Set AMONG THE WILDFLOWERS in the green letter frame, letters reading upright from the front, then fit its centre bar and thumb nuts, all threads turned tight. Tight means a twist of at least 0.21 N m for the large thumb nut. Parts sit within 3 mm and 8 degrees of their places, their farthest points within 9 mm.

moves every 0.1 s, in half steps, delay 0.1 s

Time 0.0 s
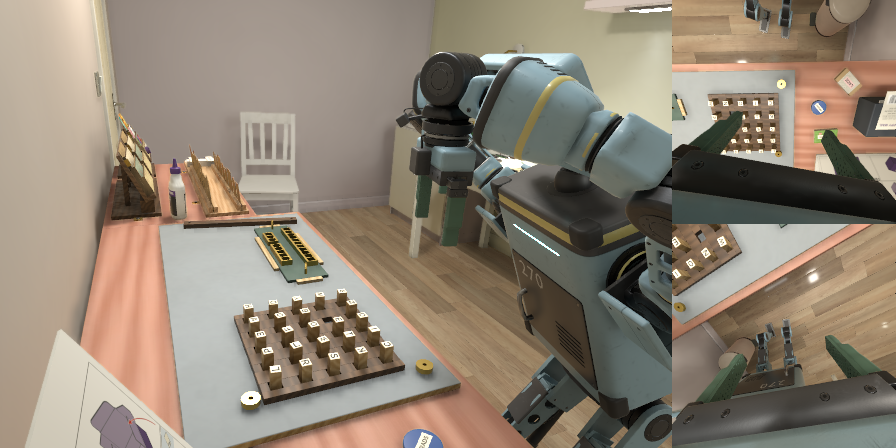C521 R561570496500600500486500599110e570538568 L544563407500600499514499401110e600534362

hold
B500499500
B501497501
B503494502
B504491503
B505489503
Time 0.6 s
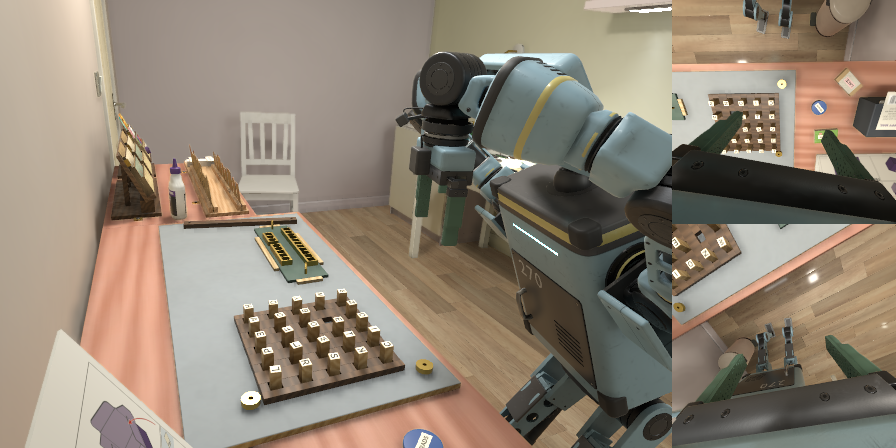C521 R561570496500600500485500599110e569538569 L543563407500600499514499401110e600534363

B506486504
B507483505
B508480506
B509478507
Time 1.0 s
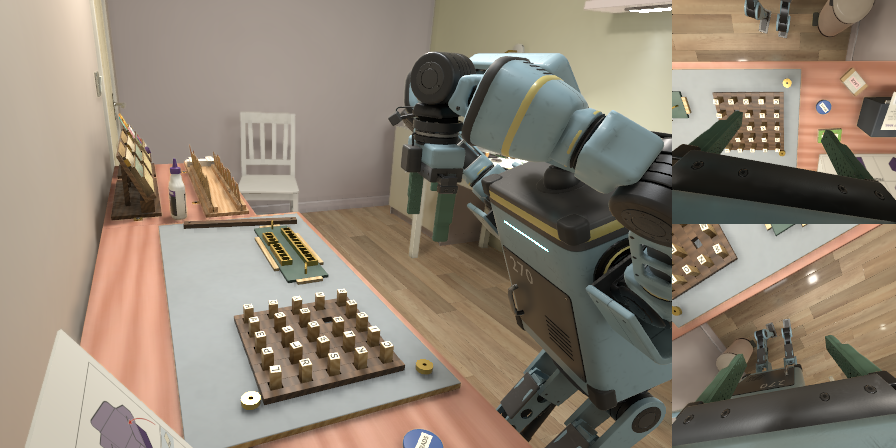C521 R557570501500600500484500599110e565538574 L541563412500600499516499401110e598534368

B510476508
B511473509
B512471509
B512469509
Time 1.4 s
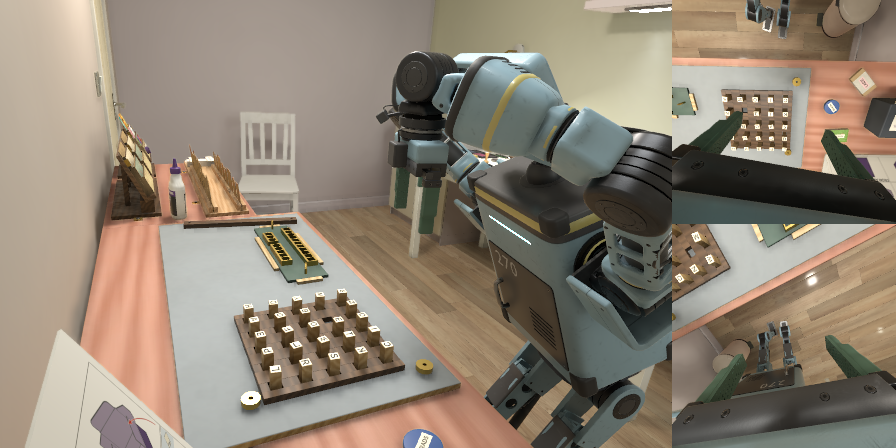C521 R550570508500600500482500598110e556538582 L536563419500600499518499402110e594534377

B513468510
B514466511
B515465511
B515464511
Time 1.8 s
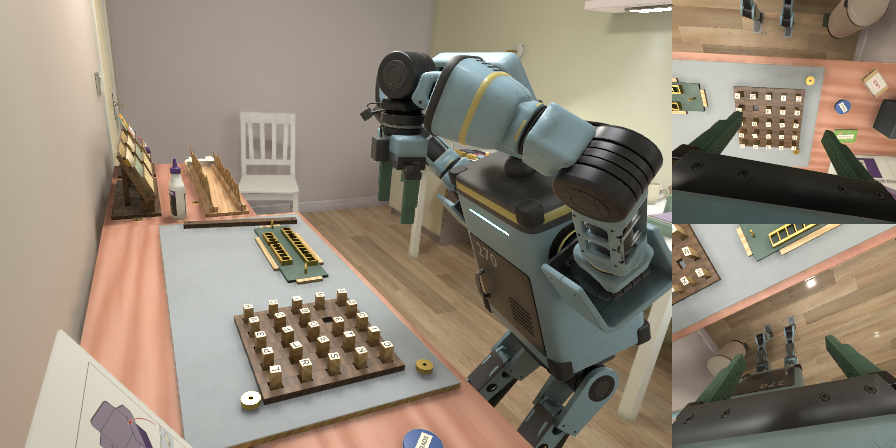C521 R541570519500600500479500598110e545538592 L530563429500600499521499402110e589534388

B515463511
B516462512
B516461512
B516461512
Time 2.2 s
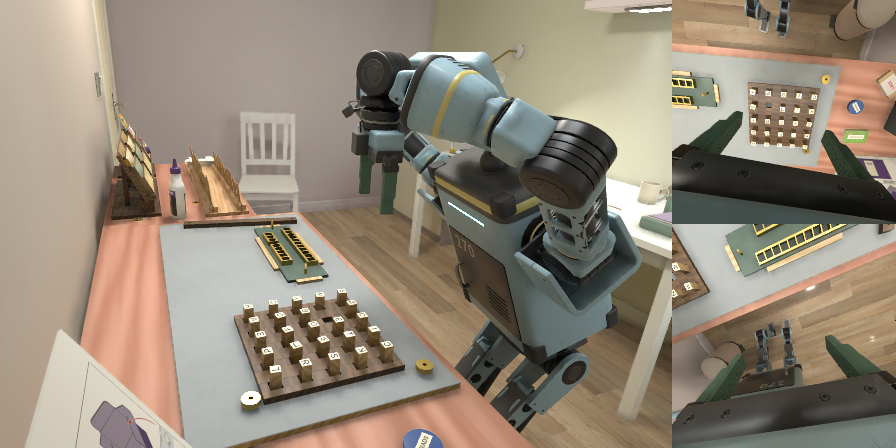C521 R530570530500600500475500597110e532538603 L522563440500600499524499403110e583534401

B516461512
B517461512
B517461512
B516461512
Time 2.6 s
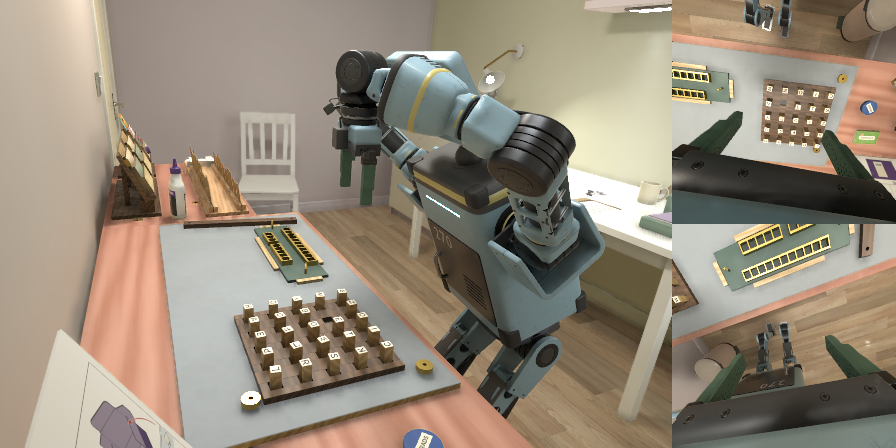C521 R518570541500600500472500596110e517538615 L514563451500600499528499404110e576534415

B515462512
B515464511
B515465511
B514466511
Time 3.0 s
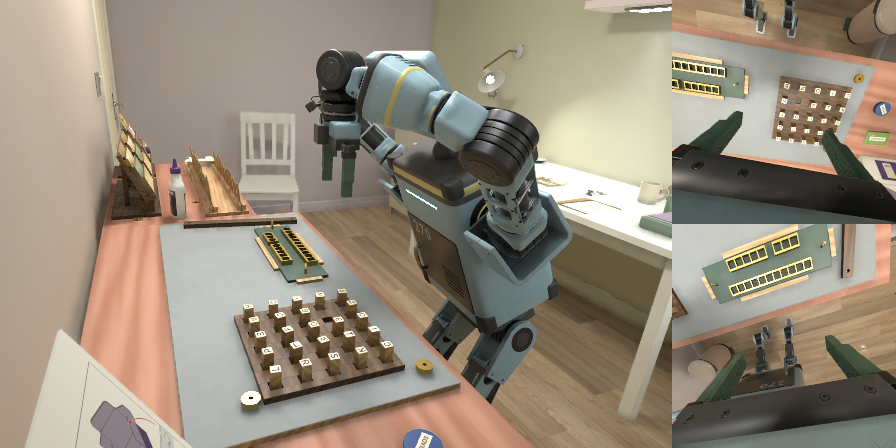C521 R507570552500600500468500595110e503538625 L505563462500600499531499405110e569534428

B513467510
B513469509
B512471509
B511473509
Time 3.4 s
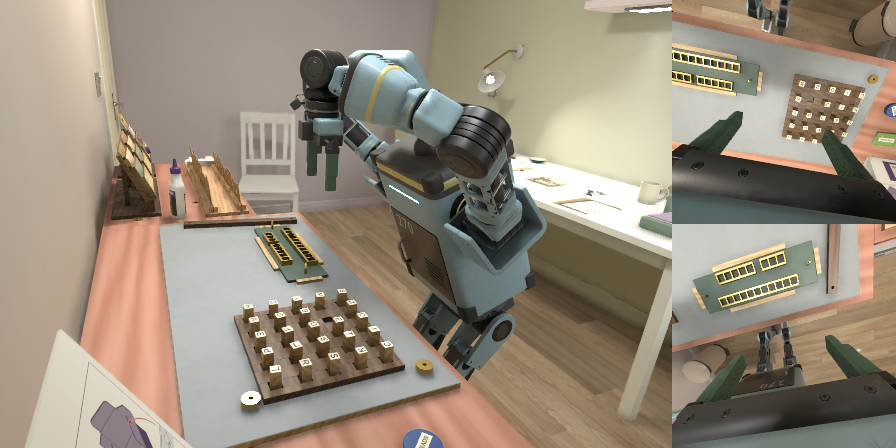C521 R496570561500600500465500594110e490538634 L497563471500600499534499406110e562534438

B510475508
B510477507
B509480506
B507482505
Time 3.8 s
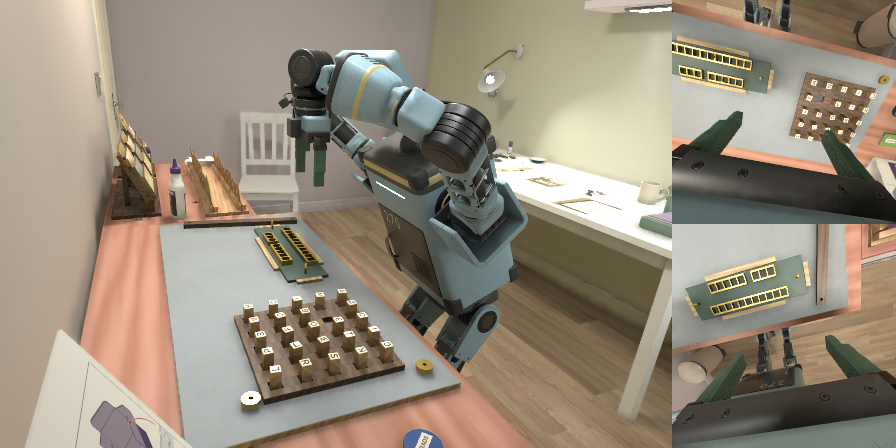C521 R488570568500600500463500593110e480538640 L491563477500600499537499407110e556534447

B506485504
B505488504
B504491503
B503493502
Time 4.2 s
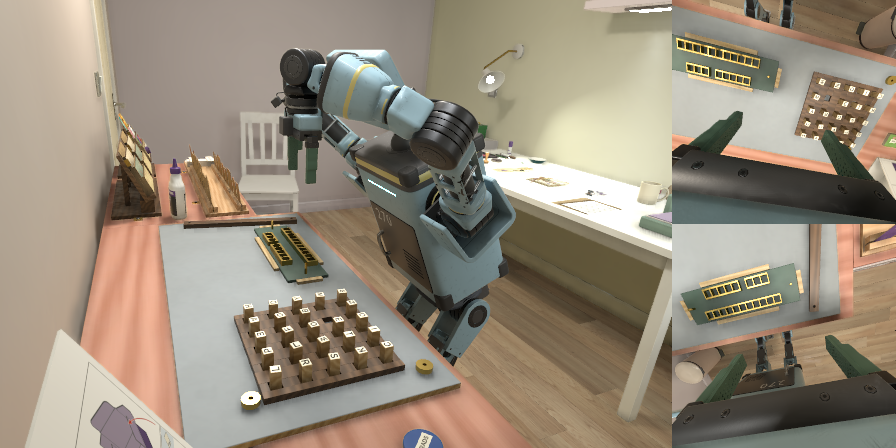C521 R482570572500600500462500592110e474538644 L487563481500600499538499407110e553534452

hold
hold
hold
hold
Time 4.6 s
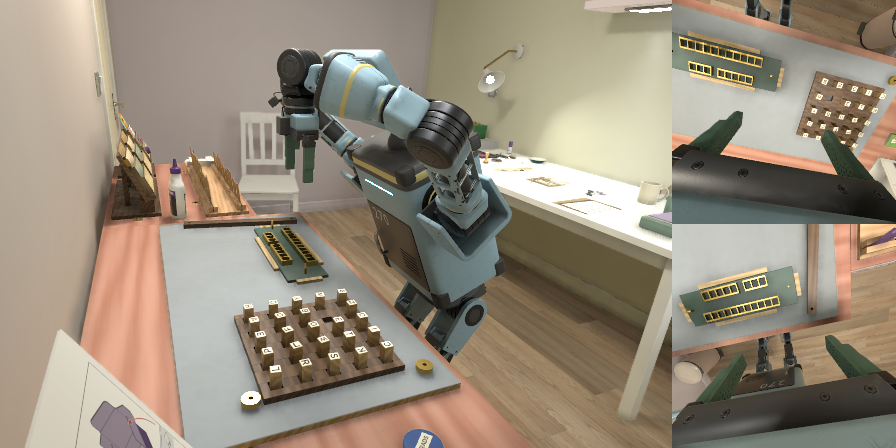C521 R481570573500600500462500592110e472538645 L486563482500600499538499408110e552534453

hold
hold
R479500504 L507516496500488500460
R458500511 L516530487500474500460
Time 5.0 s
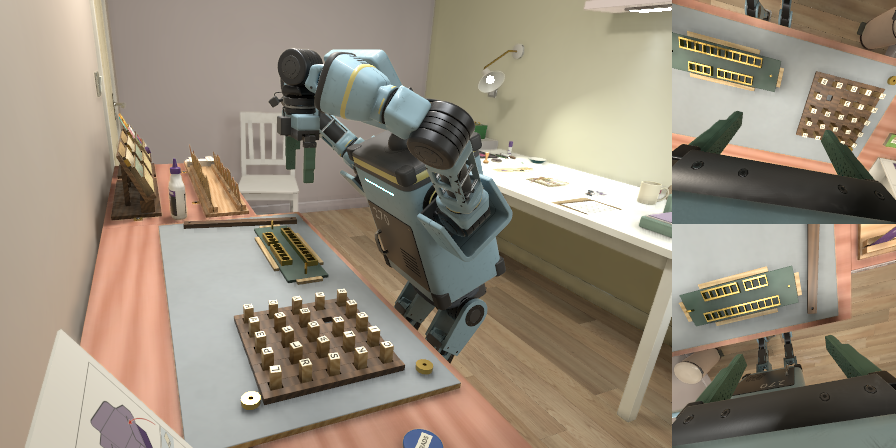C521 R481570572500600500462500592110e472538645 L486563482500600499538499408110e552534453

R445500535 L518538482500454500460
R441500562e501528555 L518538484500438500460
R445500583e509532568 L520538486501430499460e523518475
R452500593e511536571 L521538487501426499472e517530469
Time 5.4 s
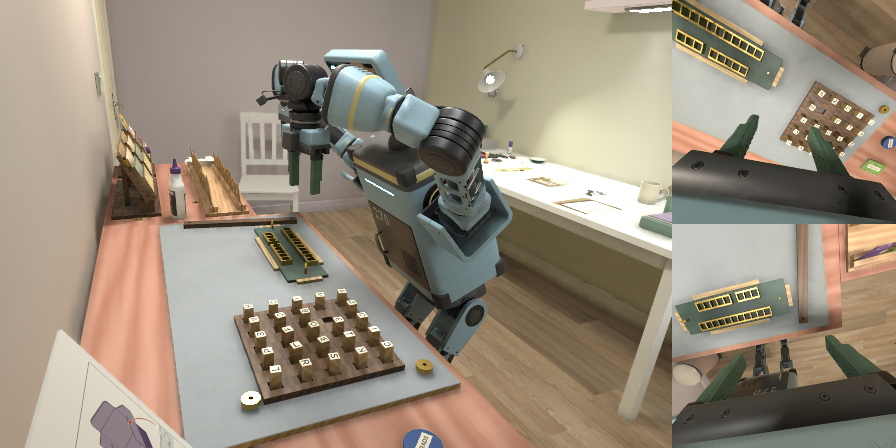C521 R470570580500600500462500592110e471543652 L490571479500600499566499425061e557536448

R458500593e516538569 L520542483500424500500e516530470
R459500592e524530566 L518540482500424500500e521522476
R463500591e538516566 L520540483500426500500e520526475
R469498588e545506562 L520540486500426500500
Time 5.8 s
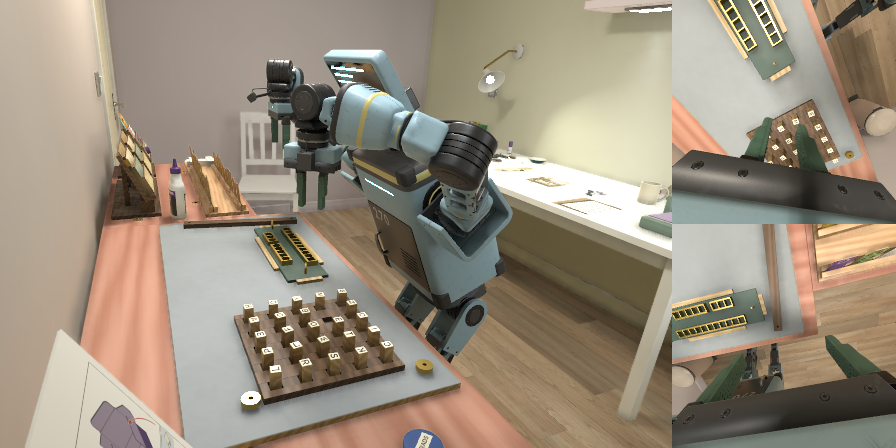C521 R460570600500600500461500592110e475551667 L494580475500600500596500472033e561542442

R477498568e540500545 L520540486500424500500e518528476
R483500545e528498528 L520540483500424500500e518530476
R489500520e514498514 L520542480501424499500
R496500504 L520540483501424499500e520528480
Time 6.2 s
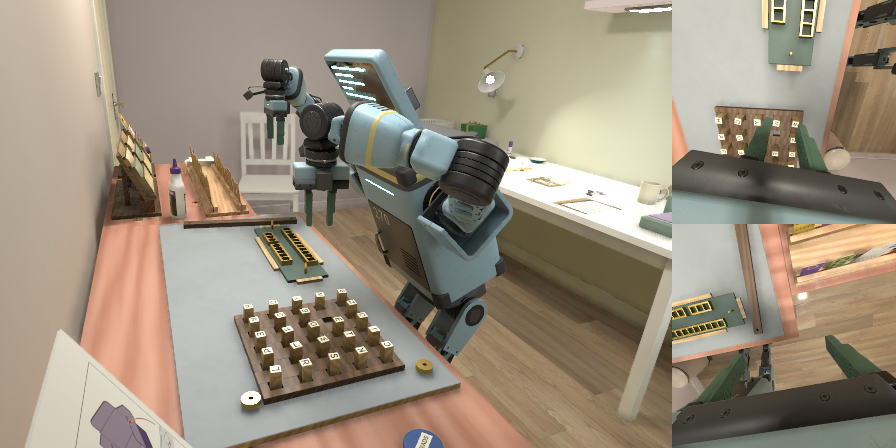C521 R455570616500600500461500592110e483551678 L499588472500600500596500528033e565548437

L521538484500426500500e518530482
L520540483499426499500
L518540484499424499500
L518540484500424500500e518530484
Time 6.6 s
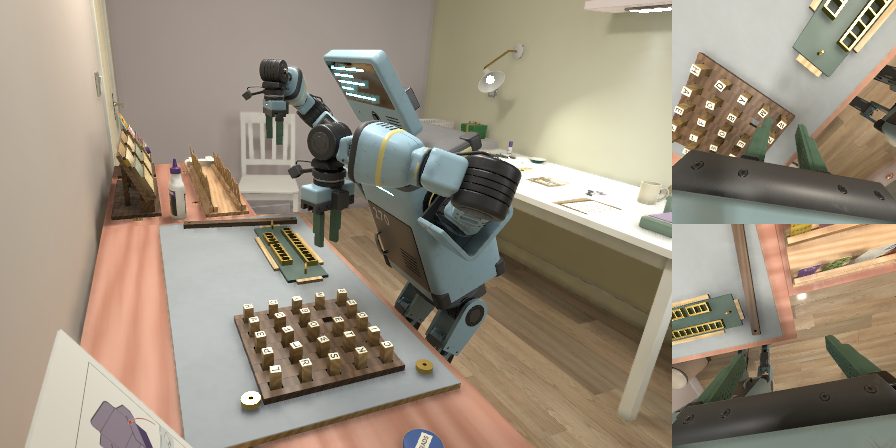C521 R454570616500600500461500592110e483551678 L502596469500600500571500570033e570553433

L521540484500426500500
L521540482499426499500
L520540483499426499500
L520540486500430500500
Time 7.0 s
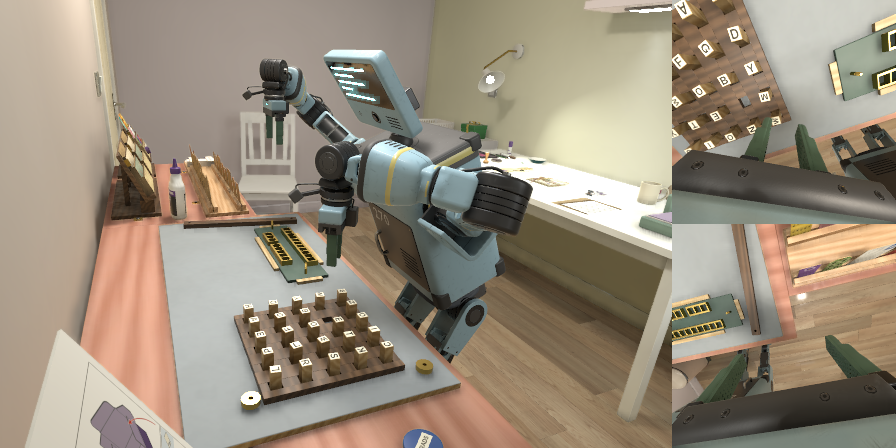C521 R454570616500600500461500592110e483551678 L507606465500600499515501599033e575559430

L518536487500448500500e520530489
L516532487500466500500e514526492
L508520492500482500500e508518494
Le501506499
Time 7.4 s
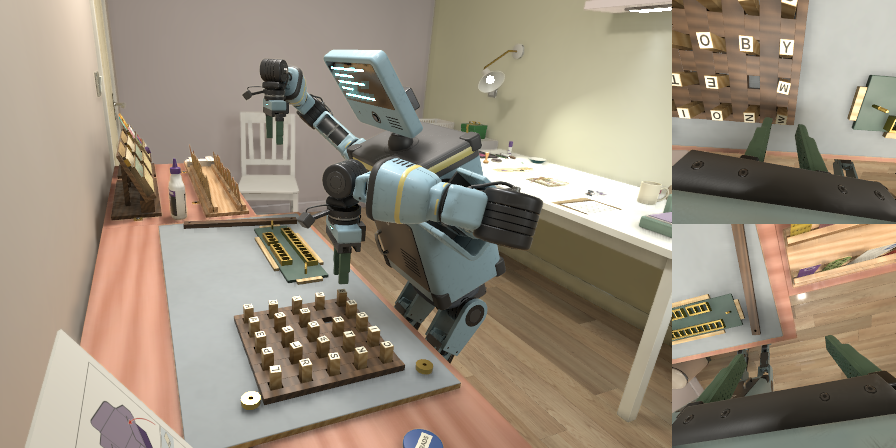C521 R454570616500600500461500592110e483551678 L511614462500600499475501597033e579564428

hold
hold
L503512500
L503526500
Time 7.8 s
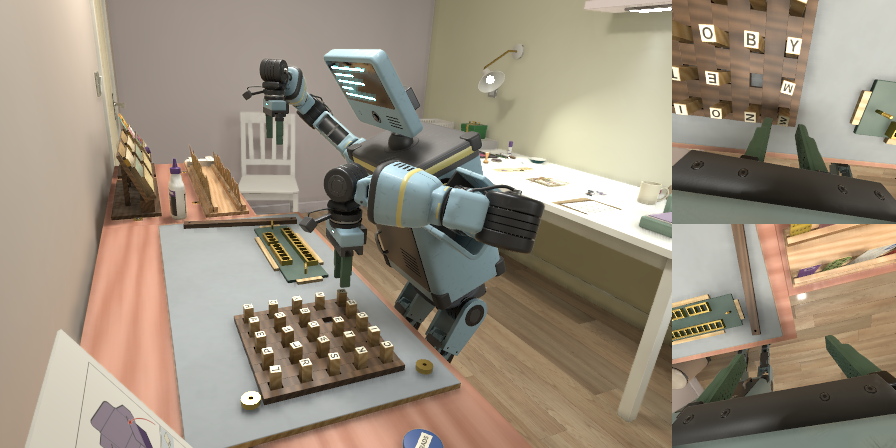C521 R454570617500600500461500592110e483551678 L512615462500600499472501596033e580565428

L503536500
L500536500
L500530500
L500520500499502501500
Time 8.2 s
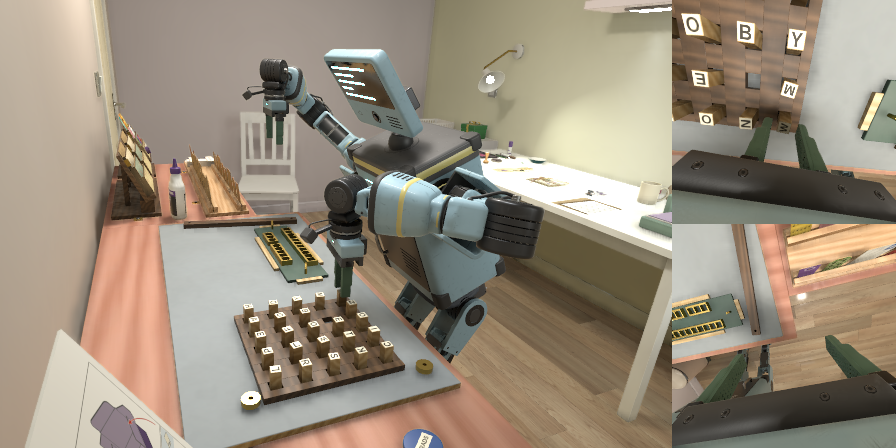C521 R454570616500600500461500592110e483551678 L512622462500600500472500596033e580568427

L500510500
L500504500500500500500
L500500500
L500498500500500500467
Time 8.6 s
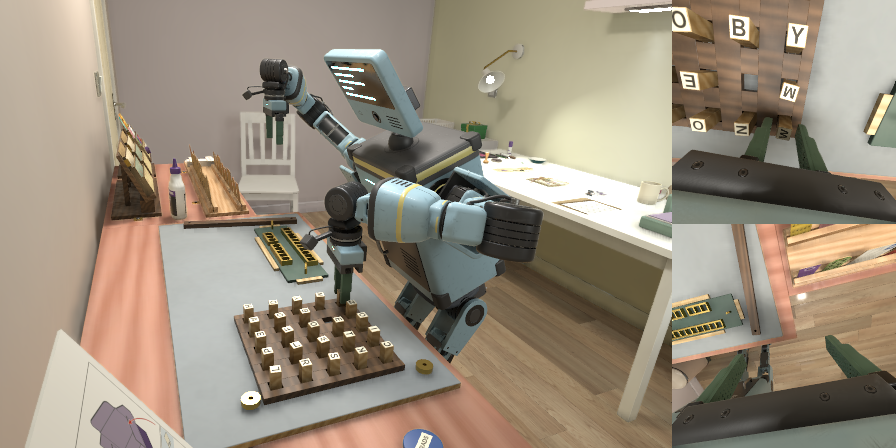C521 R454570616500600500461500592110e483551678 L512625462500600499473501596033e580569427

hold
hold
hold
L500498500
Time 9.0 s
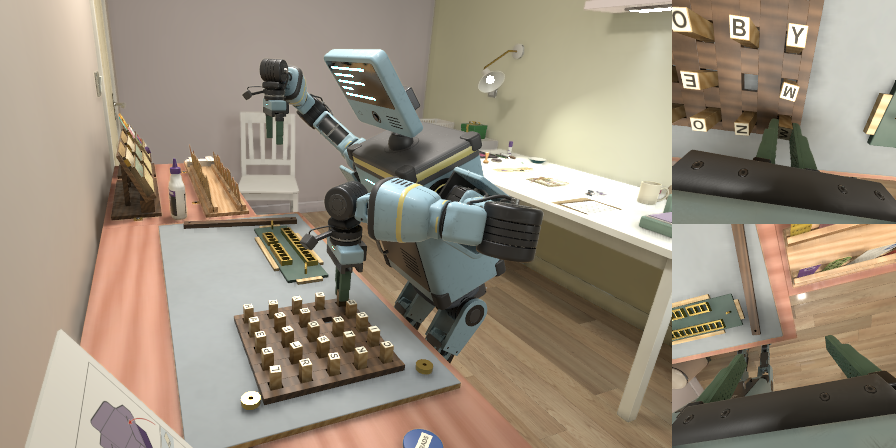C521 R454570616500600500461500592110e483551678 L512624462500600499473501596017e580569427

L500482500
L500464500
L499456504500506500500
L499454507500512500500e496476507
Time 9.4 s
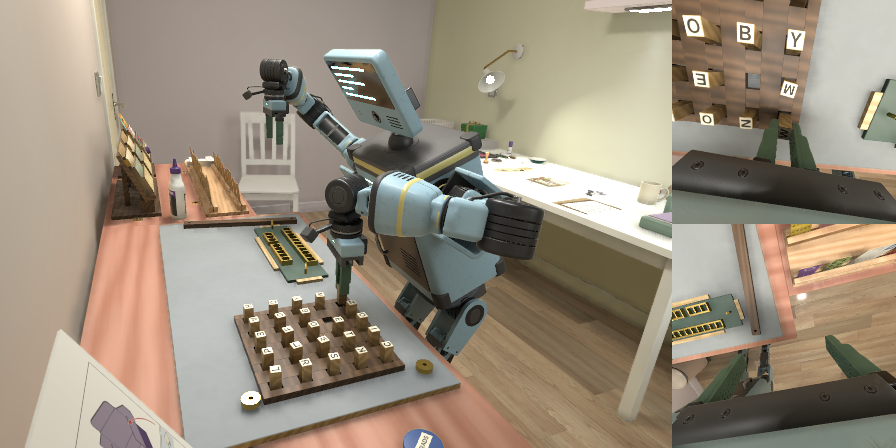C521 R454570616500600500461500592110e483551678 L512619462500600499473501596016e580568427

L494458514499522499500
L490464524500532500500
L487472533501536499500
L486480537501536499500
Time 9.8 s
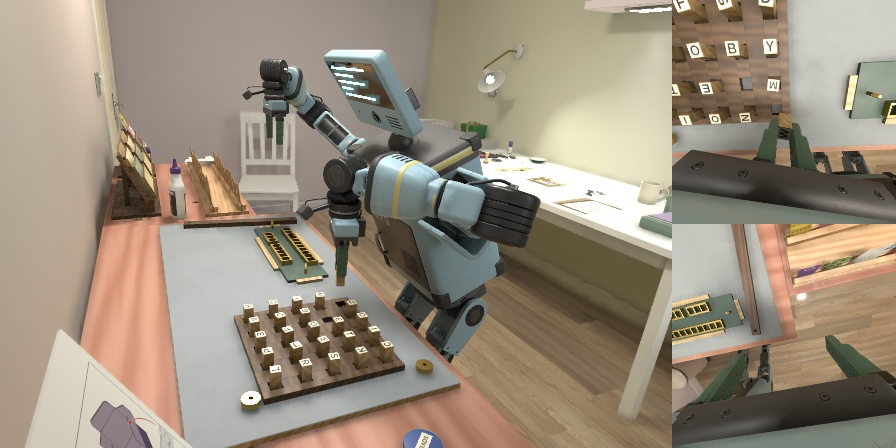C521 R454570616500600500461500592110e483551678 L510611466500600499492501600016e578563428

L484490541500538500500
L483496542500538500500
L483498542500536500500
L482498544501536501500e466482514
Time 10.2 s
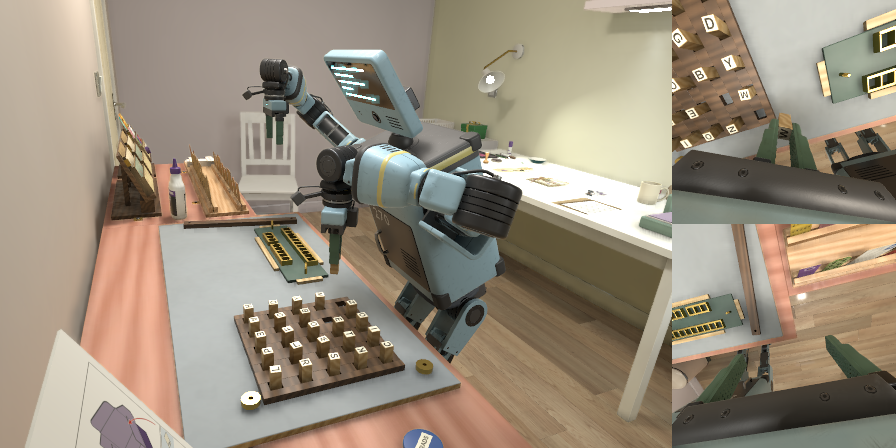C521 R454570616500600500461500592110e483551678 L508608473500600499517501598016e570560430

L483500545501538501500
L484500544500536500500
L484500544500536500500
R500500500 L483498542500538500500
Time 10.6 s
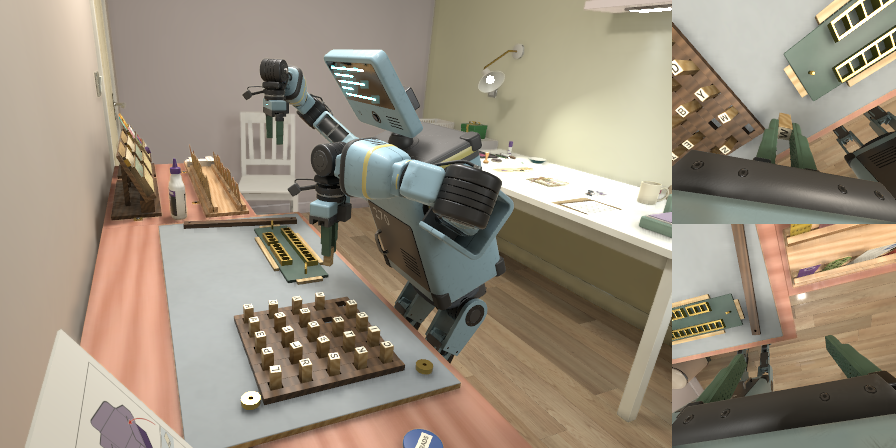C521 R454570616500600500461500592110e483551678 L503608484500600499547501588016e562557434

L483500542501538499500
L483500542501536499500
L483500542501536501500e466490520
L483500542501536501500
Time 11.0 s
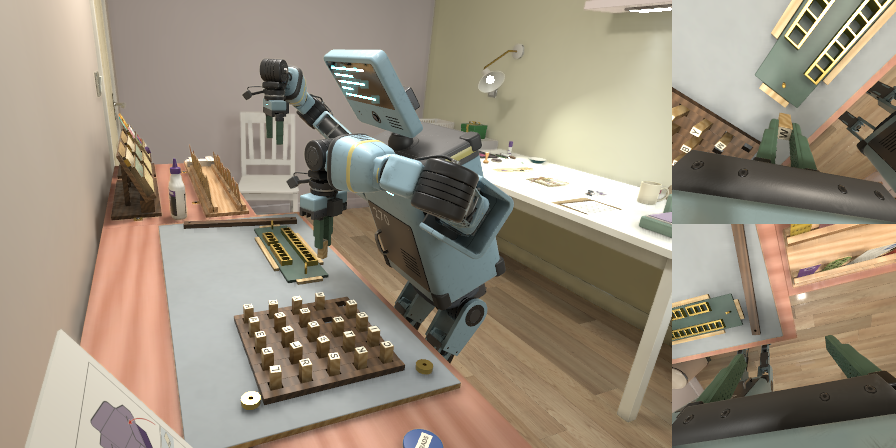C521 R454570616500600500461500592110e483551678 L500608494500600499570500571016e553555438

L484498544500536500500
L484500544500536500500
L483504542500534500500
L483508542500530500500
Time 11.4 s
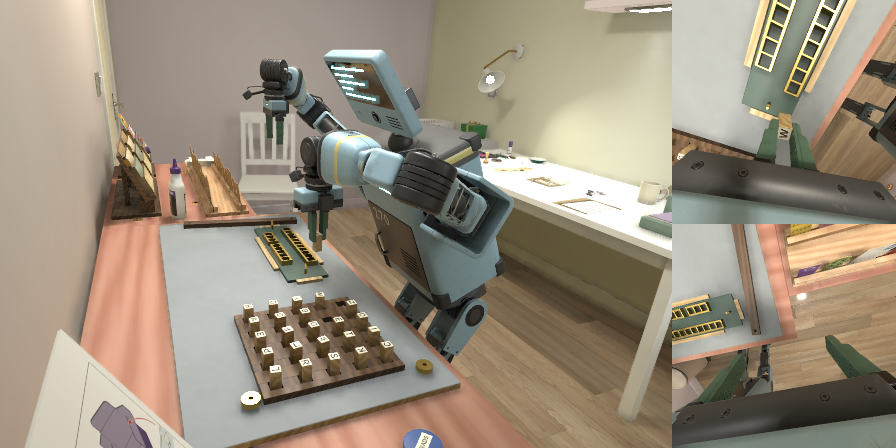C521 R454570616500600500461500592110e483551678 L496608503500600499587501550016e545554443

L484518541500520500500
L486526537501510501500
L492534523e479504516
L496534510e487508507
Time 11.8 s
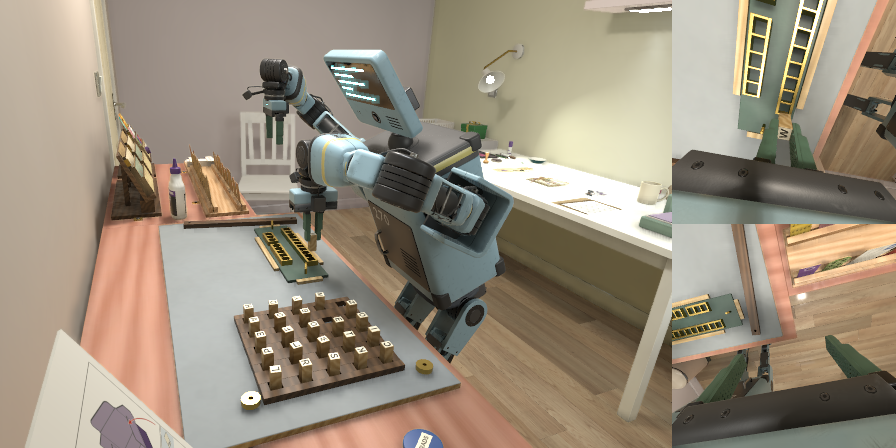C521 R454570617500600500461500592110e483551678 L493613511500600499593500538016e537555448

L499522504e494504503
L500508500500500500500e499504499
hold
hold
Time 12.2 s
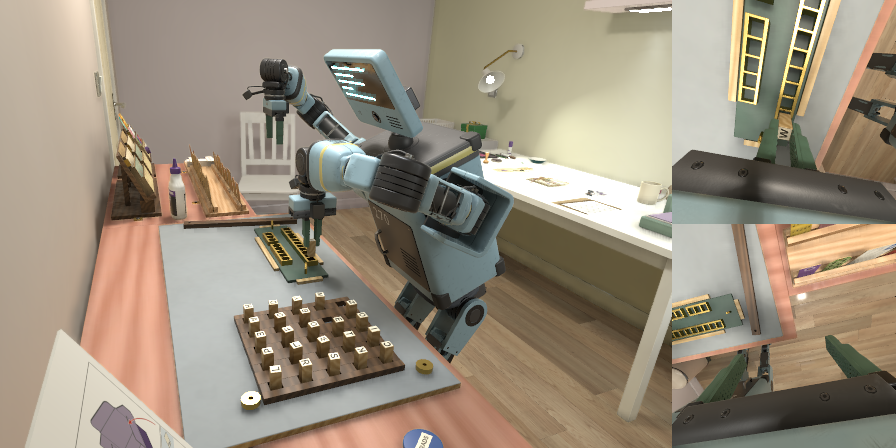C521 R454570616500600500461500592110e483551678 L493616512499600499593501538016e535556449

L500500500
L500504500
L500510500
L501512499
L500512497
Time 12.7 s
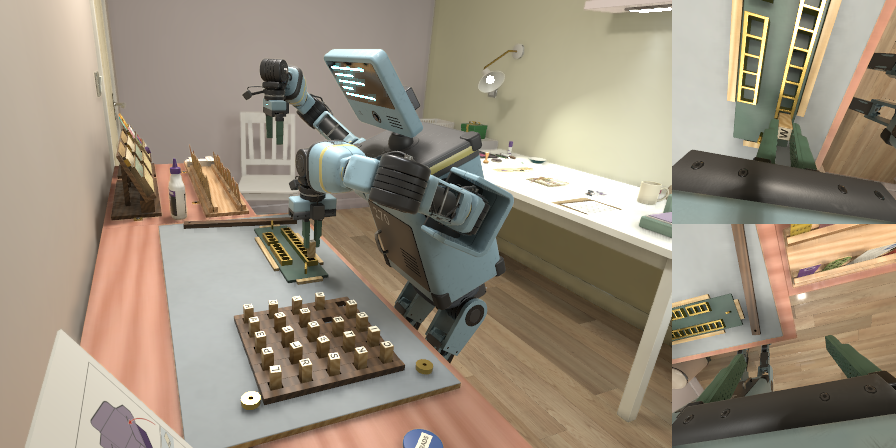C521 R454570616500600500461500592110e483551678 L493617512500600499593501538016e535557449

L499512499
L500512500
L501512501
L500512500
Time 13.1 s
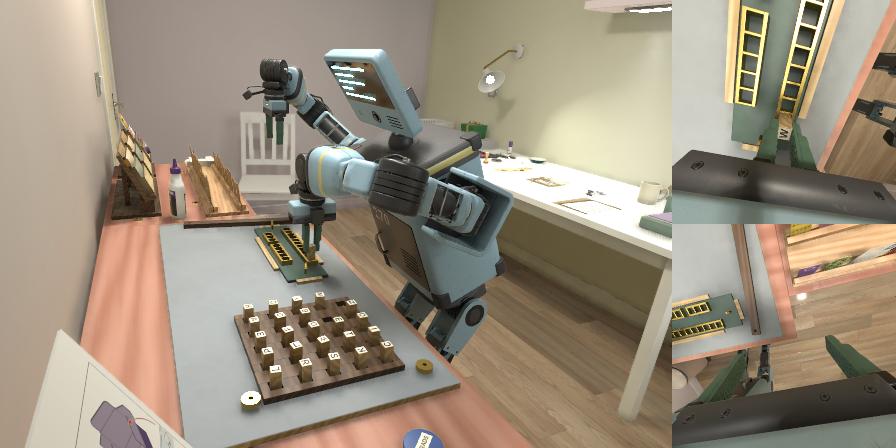C521 R454570616500600500461500592110e483551678 L493620512500600499593501538016e534558448

L500510500
L500510500
L500512500
L500512500
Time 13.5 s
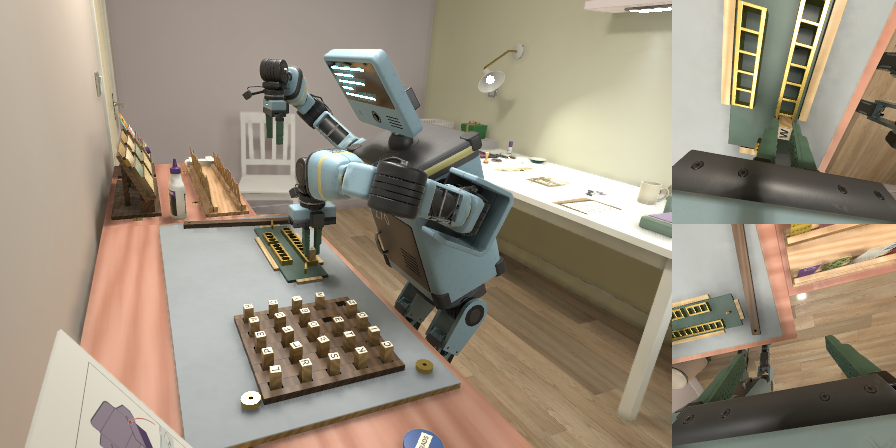C521 R454570616500600500461500592110e483551678 L493622512500600499593501538016e534559448

L500500500
hold
hold
hold
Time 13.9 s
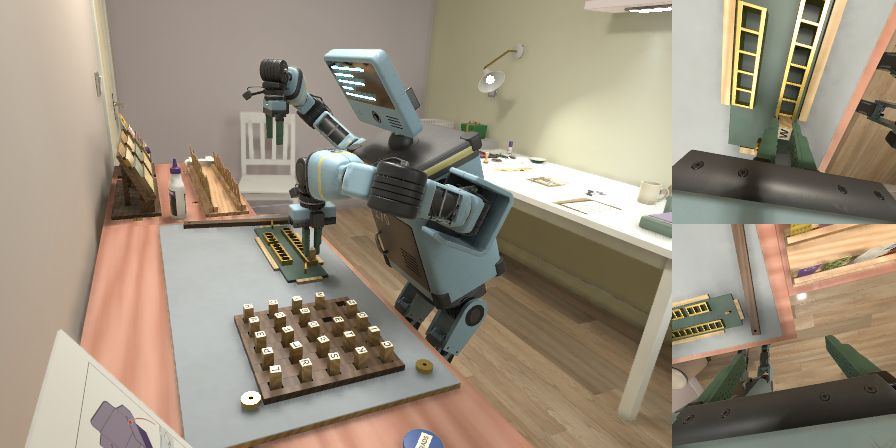C521 R454570616500600500461500592110e483551678 L493622512500600499593501538016e534559448

hold
hold
L500500500500500500517
hold
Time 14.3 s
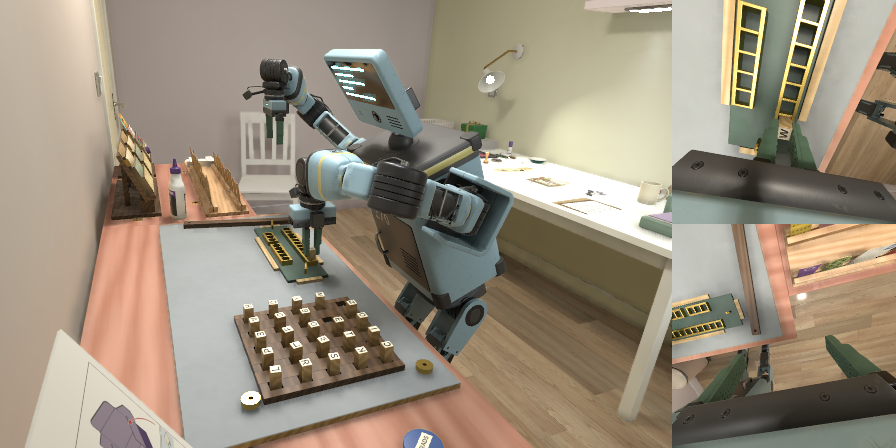C521 R454570616500600500461500592110e483551678 L493622512500600499593501538016e534559448

hold
hold
L500494500
L500474500
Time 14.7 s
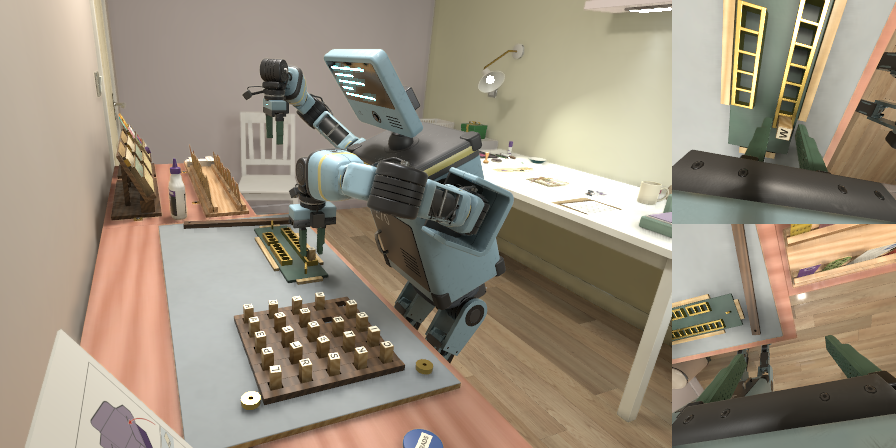C521 R454570616500600500461500592110e483551678 L493622512500600499593501538033e534559448

L504460487
L517462455
L530474425
L535488411e578510448
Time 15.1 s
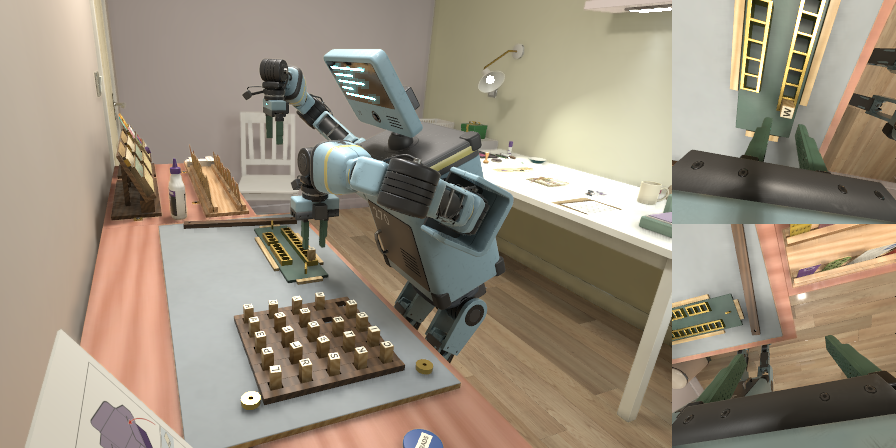C521 R454570617500600500461500592110e483551678 L495615506499600499593501538033e539557445

L538498405e583514450
L538500405
L538500405
L538504405
